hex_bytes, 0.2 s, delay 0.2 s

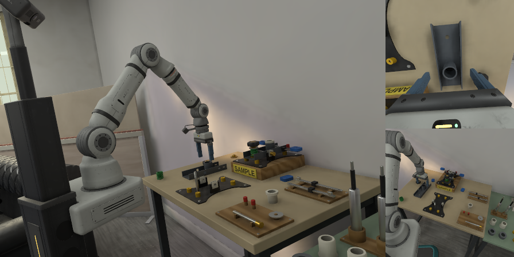R 16 336 1433, 0 100 0, -47 0 88, 100. Base. Camera 417, -2 13 99, 99 14 0

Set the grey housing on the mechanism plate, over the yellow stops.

7FE80385D800800800179800800800
